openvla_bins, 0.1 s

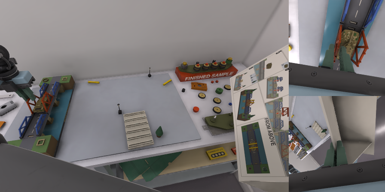R 461 -63 267, -48 46 75, 81 57 16, 3. L -494 8 575, -1 69 72, 98 -13 14, 14. Base. Head 15 46. Camera 1404, 0 -69 -72

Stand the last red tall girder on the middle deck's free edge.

128 128 128 128 128 128 8 128 124 123 128 128 128 32 128 128 128 128 128
